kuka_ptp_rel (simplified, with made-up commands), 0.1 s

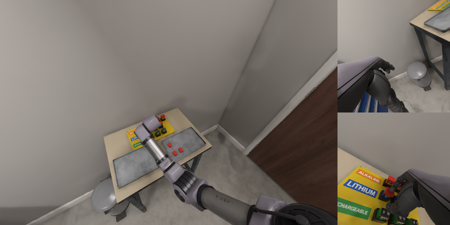R joints 37 -5 73 -20 -72 24, 679 -277 77, 6 -2 -100, 92 -39 7, 16, tips 15 25 124, 22 68 126, 5 44 74, -11 40 66, -27 38 60. L joints -5 12 133 9 -90 8, 414 302 58, 0 0 -100, -100 0 0, 96, tips 15 12 123, 26 -105 124, 5 -106 125, -16 -106 122, -40 -102 103. Torso joints 455. Base. Head -41 45. Camera 221 -54 722, 53 -47 -70, -66 -75 0

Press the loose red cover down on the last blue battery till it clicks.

R: PTP_REL {A1 -0.54, A2 -0.06, A3 -0.17, A4 -0.13, A5 0.64, A6 0.23}
L: PTP_REL {A1 -0.16, A2 0.17, A3 0.11, A4 0.09, A5 0.03, A6 0.12}
